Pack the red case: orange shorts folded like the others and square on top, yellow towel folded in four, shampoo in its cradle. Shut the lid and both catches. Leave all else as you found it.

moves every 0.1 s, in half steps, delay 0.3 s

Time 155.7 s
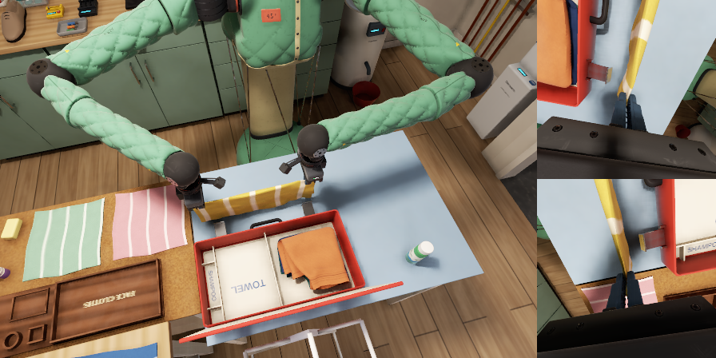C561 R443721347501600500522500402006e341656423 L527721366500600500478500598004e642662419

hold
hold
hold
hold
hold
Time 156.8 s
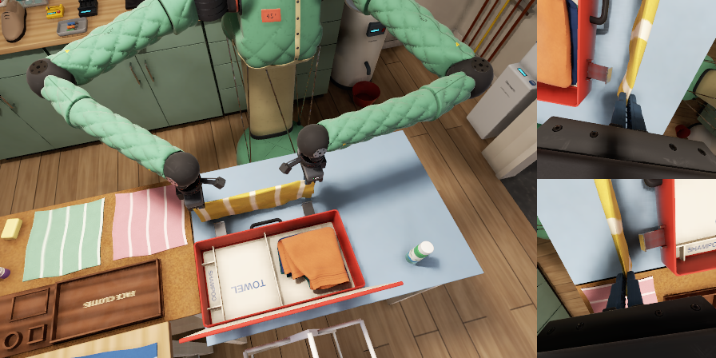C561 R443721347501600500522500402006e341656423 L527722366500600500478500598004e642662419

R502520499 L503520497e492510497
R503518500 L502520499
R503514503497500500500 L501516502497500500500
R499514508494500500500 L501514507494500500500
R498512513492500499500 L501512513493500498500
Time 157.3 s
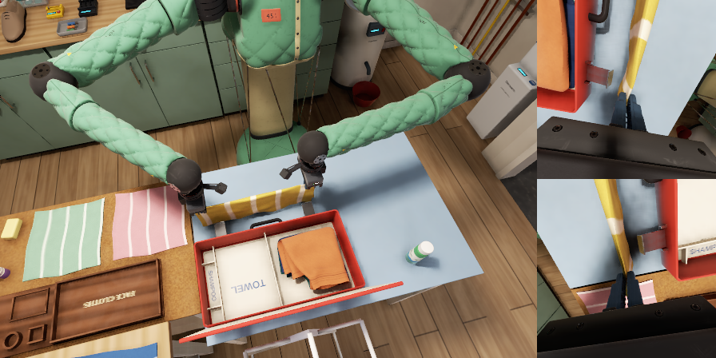C561 R443727346501600500522500402006e342657421 L528727365500600500478500598004e641664419

R499512517490500498500 L499512517490500498500
R497512518487500498500 L497512521487500498500
R497512521485500498500 L497514521486500496500
R496512522485500498500 L497514521486500496500
R496514522486500496500 L497514521485500498500
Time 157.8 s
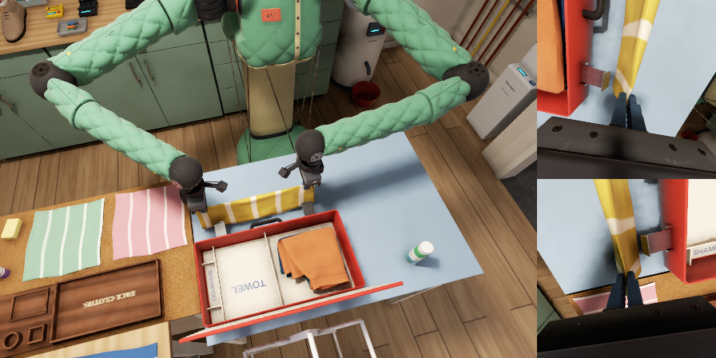C561 R443732348502600494522494403006e340658424 L527732367502600494478507597004e642666420

R496516522486500496500 L497516524485500498500
R498518523485500498500 L497518524483500496500
R497518524483500496500 L497518524483500496500
R495520528480500496500 L497520527482500495500
R495520528480500496500 L497520527480500496500
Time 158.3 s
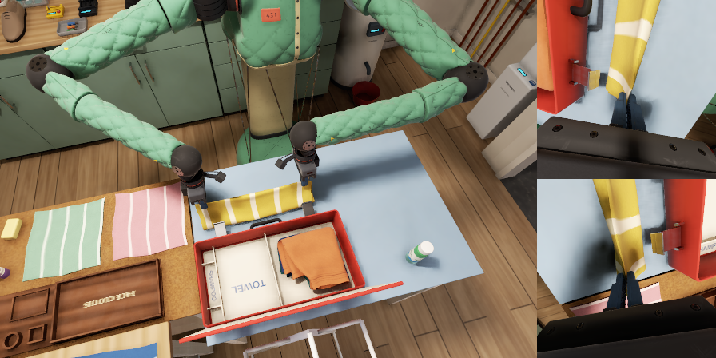C561 R442736354505598480522480405006e335659432 L526736372504598480479520596004e643668421

R494518527483500496500 L495520528480500496500e492512497
R497516527483500496500 L497518527483500496500
R497518527483500496500 L497518527483500496500
R497518527485500498500 L497518527485500498500
R494516527485500498500 L497518527485500498500
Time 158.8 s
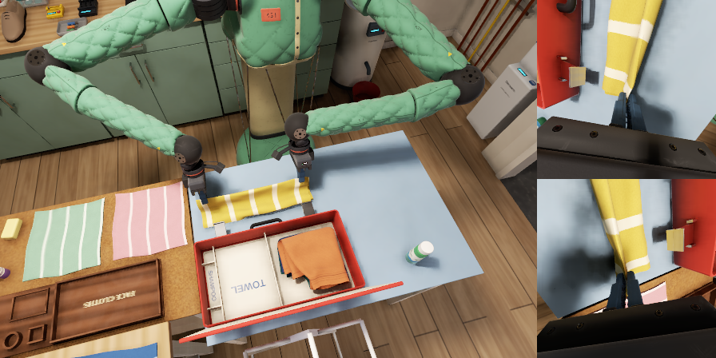C561 R440742360508593464520463409006e330659440 L524743379508593464480537591004e643672421

R494514527485500498500 L495514525485500495500
R494514527485500498500 L497516527485500495500
R497514527486500496500 L497516527485500498500
R495514525486500496500 L497514527485500498500
R497512524487500498500 L497512524486500496500
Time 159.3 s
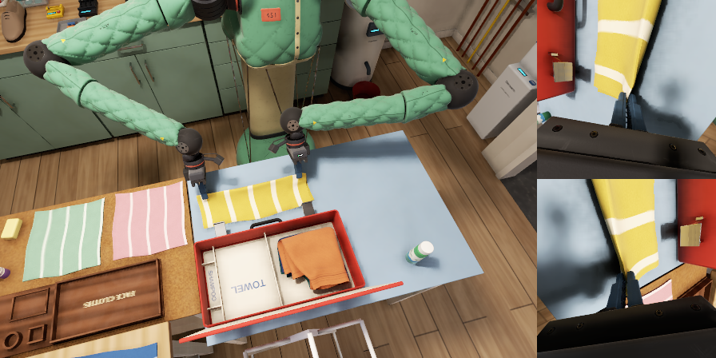C561 R439747367511587451519450416006e326659448 L523748386511587451481550585004e640676421

R497510521490500498500 L497510521489500496500
R497508518490500498500 L497508518492500499500
R498504515 L499504514493500498500e489502494
R499500508497500500500 Le490502495
L501500504
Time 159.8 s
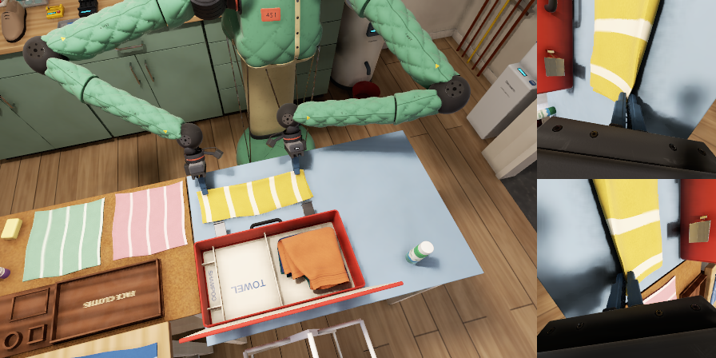C561 R437752373513580442518440422006e324660453 L522752392513580442483560578004e638682421

hold
hold
L501496502
hold
R503496503
hold
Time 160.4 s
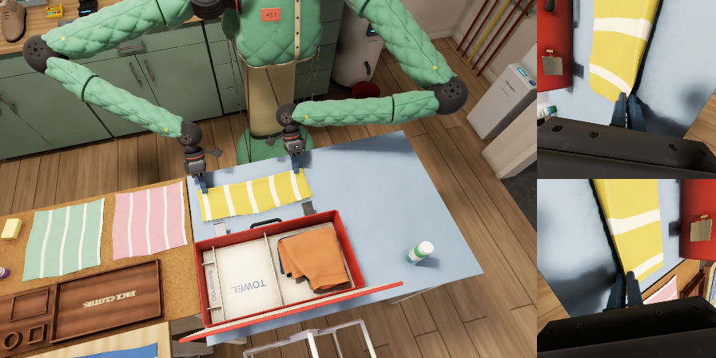C561 R437752374514579440517439423006e324659454 L521753393513579440483561577004e637683421

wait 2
L501498502500500500510
L501498502500500500503
R501496502498500501505 L503496500
R503494500 L503494500498500501496
R503494500500500500508
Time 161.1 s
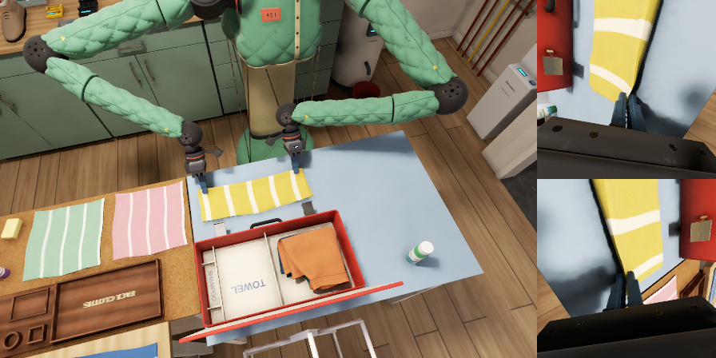C561 R437752374514579440517439423006e324660454 L521753393513579440483561577011e637682421

R501494502 L501494502500500500509
R501494502500500500505 L501494502499500498510
R501492502 L501494502
R501490504 L500492503500500500500
R501488507 L500488506
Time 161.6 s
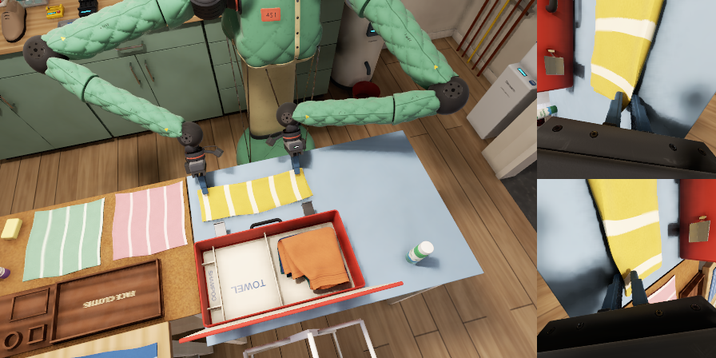C561 R437752374513579440518439423015e324660454 L522752392513579440483561577015e637682421

R499484511500500500505 L501484513501500502505
R498480515 L499480517
R498482515 L498482515
hold
hold
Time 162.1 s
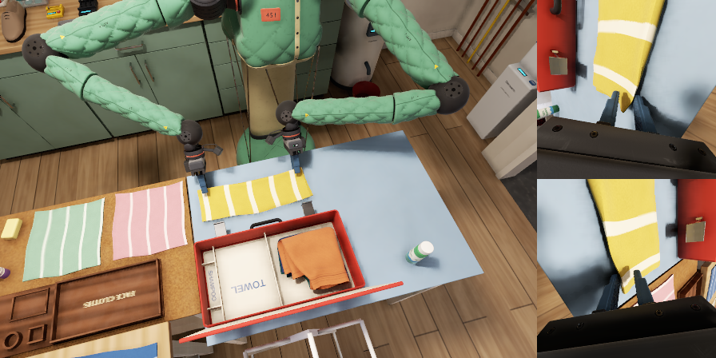C561 R437750375514579440518439423025e323658455 L521750393513579440483561577025e637681421

L501498502502500499500
hold
hold
R501486510503500500503 L501488510501500502503e497492497
R499478517503500500505 L499480517501500502505
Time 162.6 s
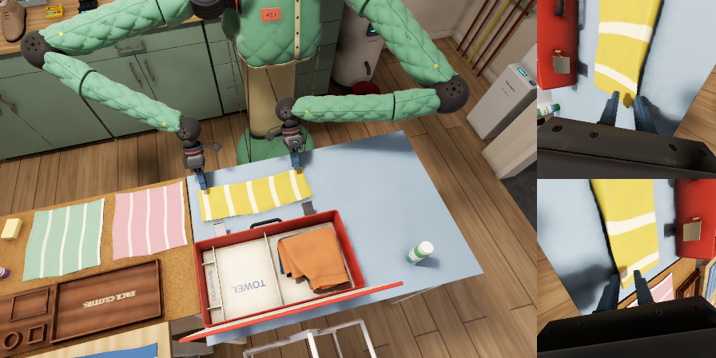C561 R437748376514579440518439423025e322657456 L521748395513579441483561578025e637681420

R499476517503500500500 L499478517501500502500
R499480514504502502500 L498480513503500500500
R501484507503504500500 L501482504504502499500
R501486502503506497505 L502486499506506498505
R502486499503508497500 L500488494509510498500
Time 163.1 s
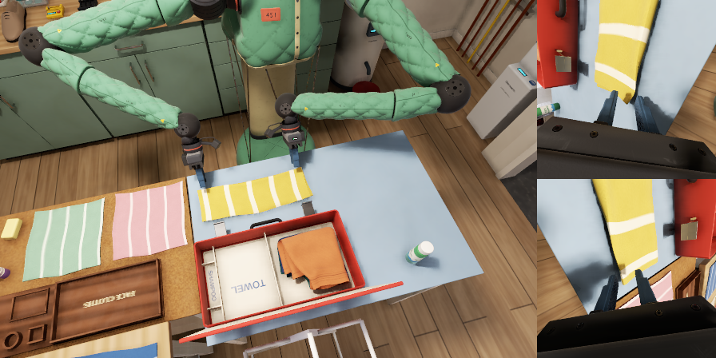C561 R436745379514580442517440422030e322655459 L520745397513580442483560578030e637680420

R503486500505510496500 L501486492511512498500
R504486502505512493500 L502486487513514497500
R504486502506516492505 L501486483514518495505
R504486499508518491500 L500488482517522496500
R507486499509520492500 L500488482517522496500
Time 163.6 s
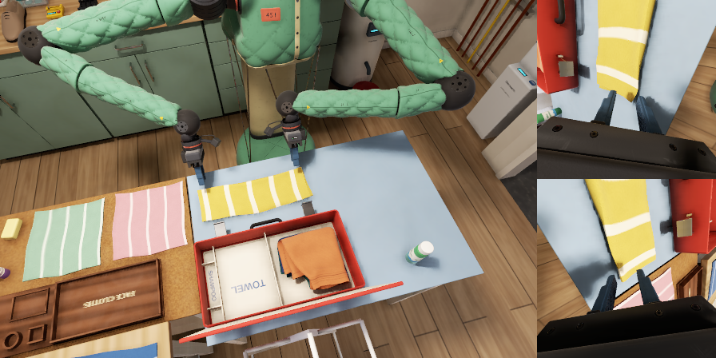C561 R437741379512582444511443419035e322655458 L520742396511584447489554583035e638675419

R507488499509520492500 L502488477519522494500e502462493
R507488499509522489505 L502488477522526494505
R506488500509524489500 L502488475522526494500
R508488501509524489500 L500490476523526493500
R509490498509524489500e509500476 L500490476523528493500
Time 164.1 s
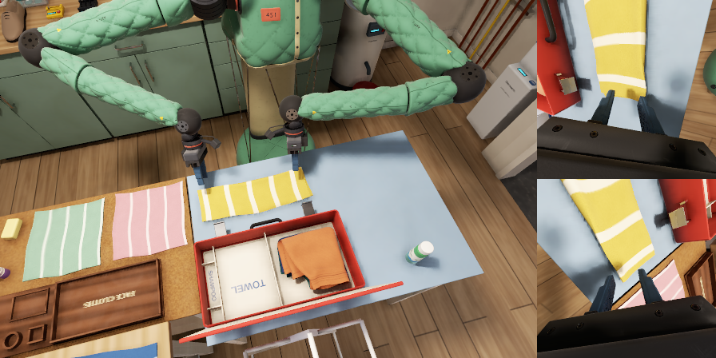C561 R438738378509585449492449414040e322655456 L520739391506591459509540591040e640666419

R509492498511524488505 L502492477523528493505
R510490499511524488500 L503492476523526493500
R510492502509524489500 L502492477523526493500
R508492501509522489500 L500492479522526494500
R511494501509522489505 L500492482520526496505
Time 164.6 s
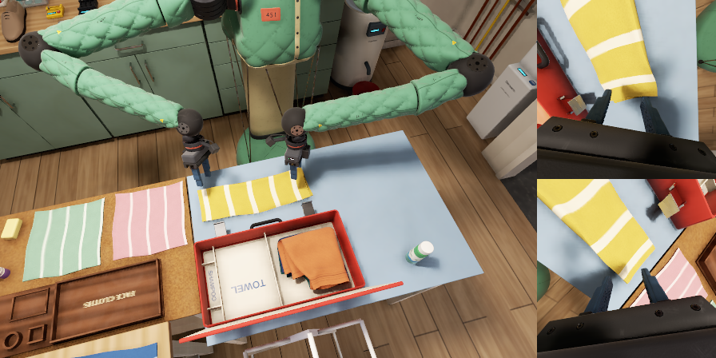C561 R439736377508589455467459415050e324655452 L520737383504598479535519592050e639658417

R511496501511522491500 L500494484519522494500
R511496501511522491500 L498496486517522496500
R510496499508522491500 L495498486513524499500
R511498501505522493503 L495498486510524505503
R514498504506524495500 L494498487507524508500
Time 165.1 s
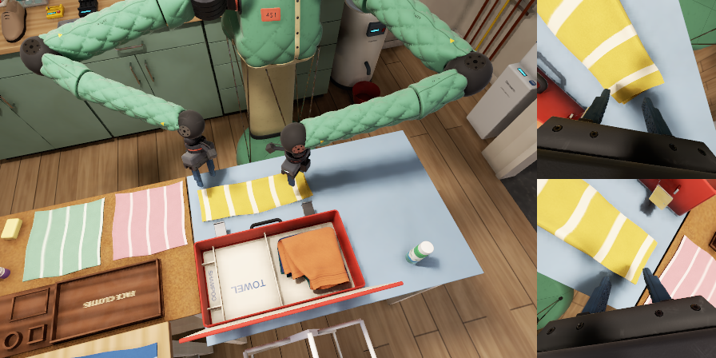C561 R442736377508592462446472421055e326657449 L520736377507600498556498583055e635654413

R514498504508526493500 L492498488507526508500e486508493
R515498502506528492500 L490498485508528509500e485506492
R515500502506528492503 L487498485508528509503
R518500503508528493500 L488500486508526509500
R520498501508528493500 L488500486508526509500
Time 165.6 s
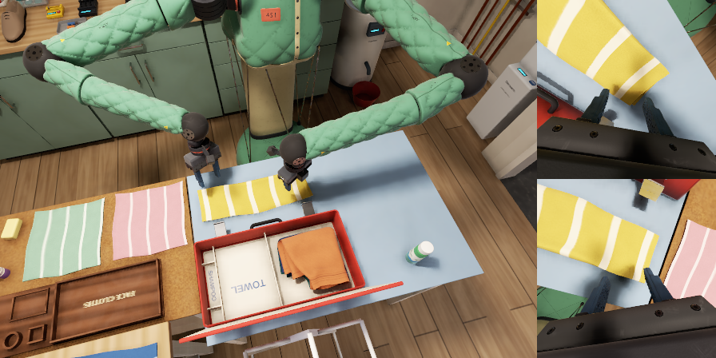C561 R445736377507594467428482434058e328659444 L518736373504600506574493567058e632655412

R520500504508526493500 L488502486507526508500
R521500506508524493504e515508474 L485500489507524508504
R521500506505522493500 L485500492507520508500
R522500504505522493500 L485500492505520506500
R522502504506518495500 L484502490504518505500
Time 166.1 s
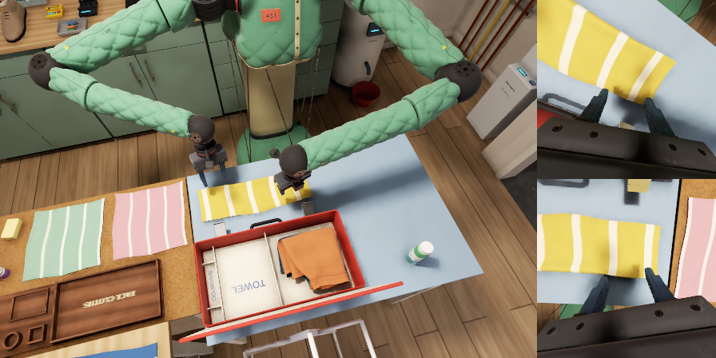C561 R449736377505596472411491454061e331663439 L514737368499599514589495545061e629658411

R522500504505514496503 L482500492502514506503
R522500504503512497500 L482502495501510504500
R522500504502508499500 L482502497503508503500
R522502504502504499500 L482502497
R525502505 L479502497500502500500
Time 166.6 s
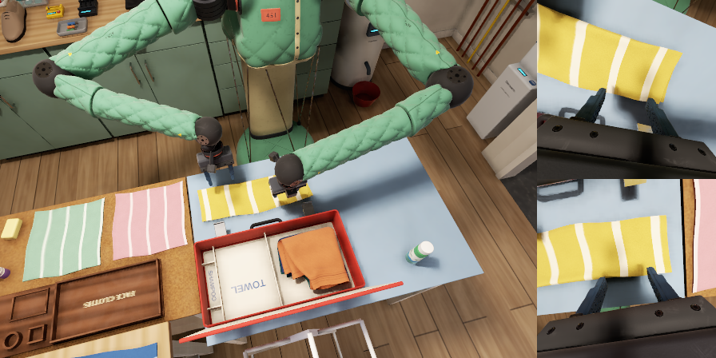C561 R455737377505597476404498471068e335665433 L510738365496598519596498529068e624661409

R527504506500502500500 L476504497500502500500e468506488
R529504506500502500500 L473504497501502502500e464506486
R531506508500502500500 L473504497
R531506508500502500500 L472506498500502500500
R532508506 L470506497
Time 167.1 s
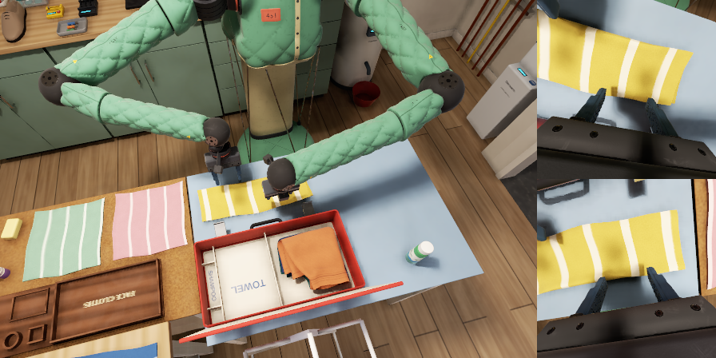C561 R461739378505597477403500476068e339668428 L504740364496598521597499524068e618663406

R532508506500502500500 L470506497498502501500
R531506508e527516474 L470506497
R532506509e526510472 L472506495
R531508508502500499500e527516476 L473506497500500500500
R528508508e523516480 L473506500
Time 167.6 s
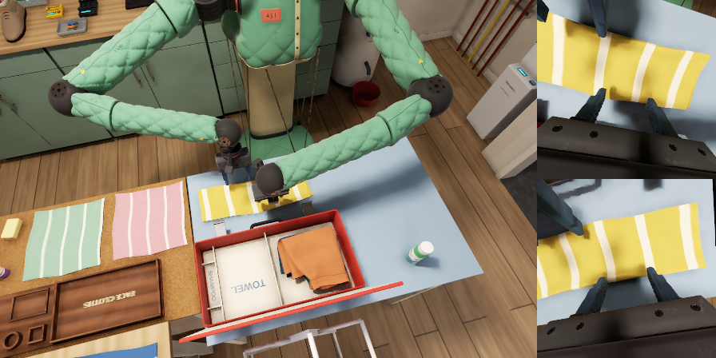C561 R469742379505597477403500477068e345673422 L495742362496598521597499522068e610664404

R525506507 L477506498
R522504507 L479506500
R521504506 L482504500501502502500
R518502505 L486502499
hold
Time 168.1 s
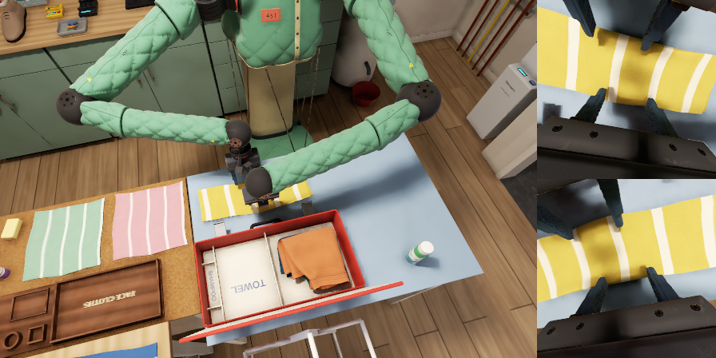C561 R477744380505597478403500478068e351677416 L488744361496598522597499522068e603666402

hold
hold
hold
R503504503 L501502504
R503510503 L500508506
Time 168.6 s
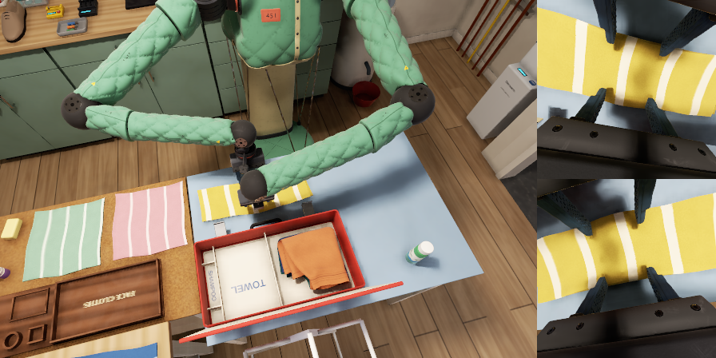C561 R480745381506597478403500478068e354678414 L485746360495597522598500521068e600668401

R503516503 L500514506
R501518502 L500516506
R501516502 L501516507
R503514503 L501514504e489510499
R503512503 L503512503
R503510503 L501510502
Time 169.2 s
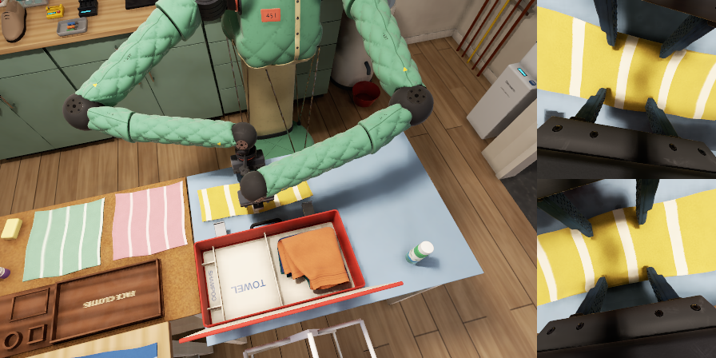C561 R480749381505597478403500478068e354680414 L484749361495597522598500521068e599670401

R501508504 L500508503
R501508504 L500506503
R501506502 L503504503
R501504502 L503502503
L501502502
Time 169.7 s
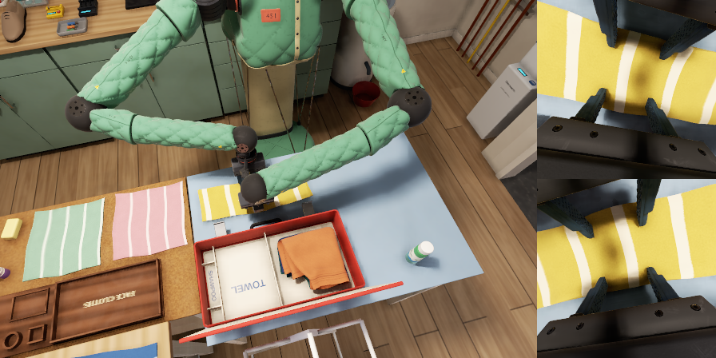C561 R480753381506597478403501478068e354682414 L484753361495597522598500521068e599671401

hold
hold
hold
R501502502501502502490 L501500502499500498490
hold
R500502503500500500500
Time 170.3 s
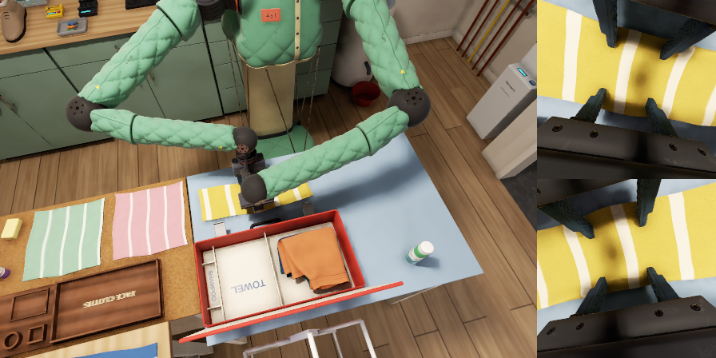C561 R480754381506597478403500478068e355682414 L484754361495597522598500521068e599672402

hold
hold
hold
R501502502500500500490 L503500503500500500490
R501502502500500500490 L503500503500500500490
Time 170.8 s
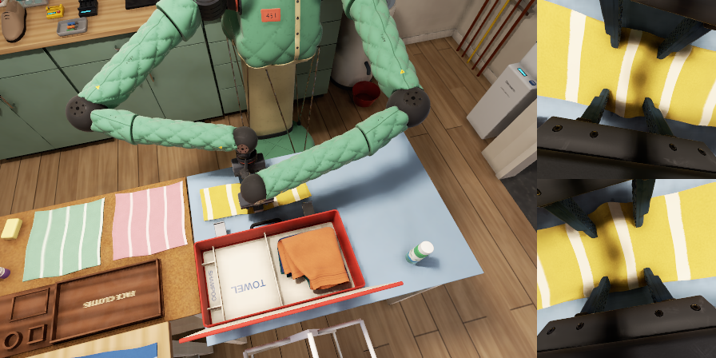C561 R480754381505597478402500478058e355683414 L484754361496597522598500521058e598672402

R500502503500500500497 L503500503500498500497
hold
L501500502500500500500
hold
R503502503501500502490 L503500503500500500490
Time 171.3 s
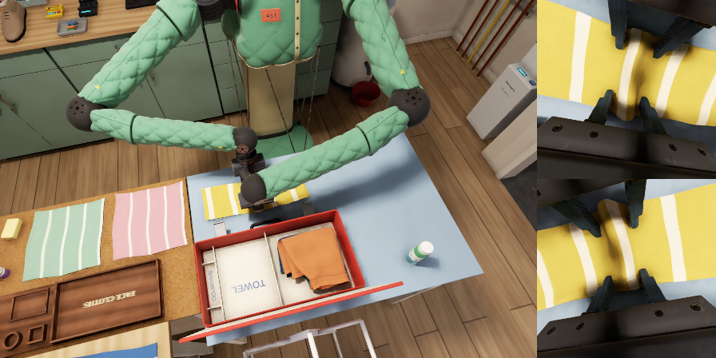C561 R480754381506597478402501478046e355683414 L484754361495597522598500522046e599672402

hold
R501502502500500500497 L503500500500500500497
hold
R500502503500500500490 L503500503499500498490
hold
R500502503500500500497 L501500502500500500497
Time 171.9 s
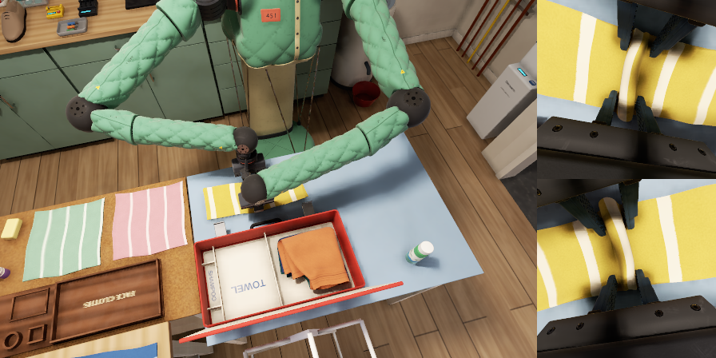C561 R480754381505597478402500478033e355683414 L484754361495597522598500522033e599672402

hold
R503502503500500500490 L503500503500500500490
R503502503500500500490 L503500503500500500490
R500502503501500502493 L501500502500500500493
R500502503501500502493 L501500502500500500493
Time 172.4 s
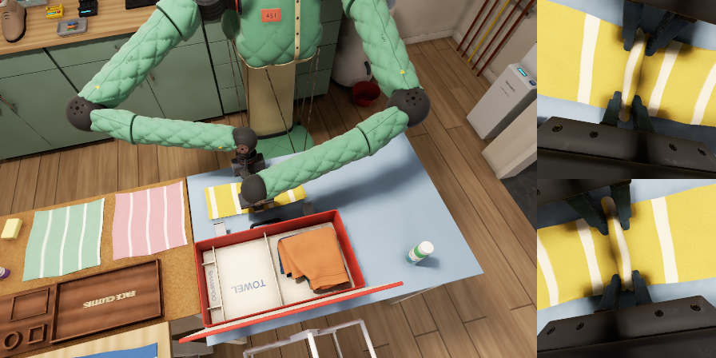C561 R480754381506597478402501478022e355683414 L484754361495597522598500522021e599672402

R500502503500500500495 L501500502499500498493
R500502503500500500495
R500502503500500500495 L501500502498500501495
L504500502498500501495
L504500502
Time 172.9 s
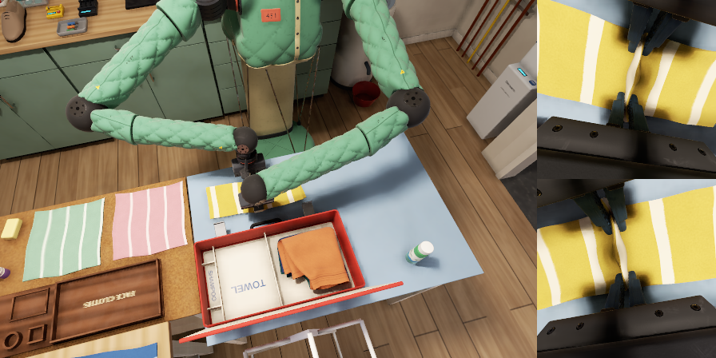C561 R480754381505597478402500478009e355683414 L484754361496597522598499522009e598672402

hold
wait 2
R501494504 L501492502
R501486504 L501484502
R500478503 L501474502
R501470504 L503468503500500500500
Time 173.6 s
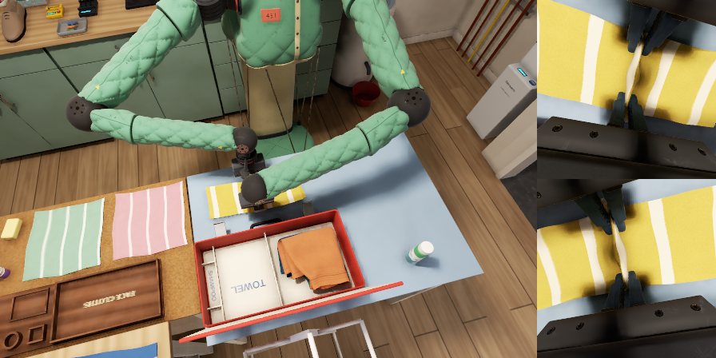C561 R480753381506597478402501478009e355683414 L484754361495597522598500522008e599672402

R504462505e502482493 L503462503e493482495
R503460503 L501458502
R500458503 L501454502
R500456503 L501456502
R503454503 L501454502
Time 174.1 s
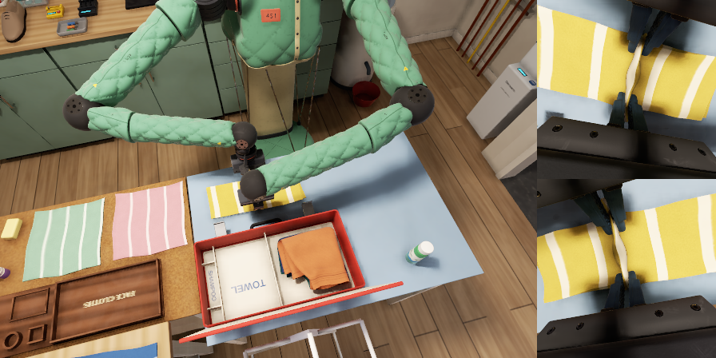C561 R480747381505597478402500478009e354680414 L484747361495597522598500522008e600669401

R503456503 L501454502
R501454502 L501452502
R500452503 L501450502e493478495
R500448503 L503446503500498500500e492472494
R501444502500498500500 L503444503
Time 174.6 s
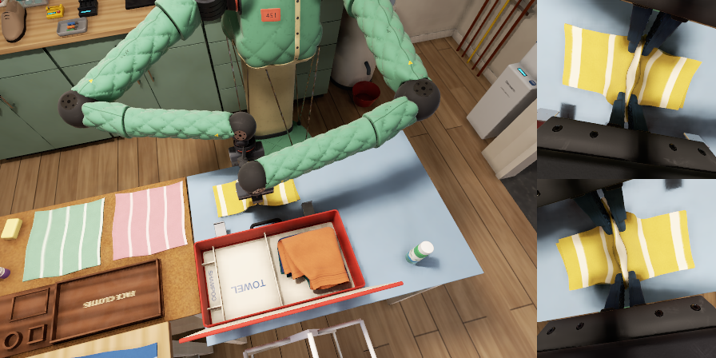C561 R480735381505597478402500478009e354676413 L484735361495597522598500522008e601663401

R501440502500496500500e502474493 L503440500500498500500
R500440503e500474494 L503440500500496500500
R501438502500496500500e500474494 L503436500500496500500
R501440502500494500500 L503440503500496500500
R498442501501494502500 L501442502500494500500
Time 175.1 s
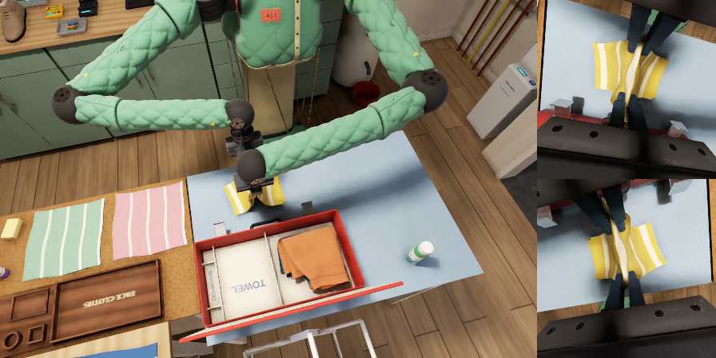C561 R480721381506597478403500476009e353670412 L484721361495597522597500523008e602655400

R498446501501494502500 L503444500500494500500
R500452500500494500500 L503450500500494500500
R499456498500492500500 L503458500500494500500e492480497
R497460497500490500500 L503460497500490500500
R495462491500486500500 L503460495500486500500
